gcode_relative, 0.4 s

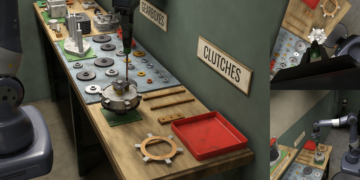R 469 95 310, -1 -1 -100, -64 -77 1, 31. Base. Camera 83 -880 715, 33 79 -51, 92 -39 0

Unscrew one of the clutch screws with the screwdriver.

G91 G1 X-3.2 Y0.1 Z0.1 A0.0 B-0.7 C-50.6 S21.3
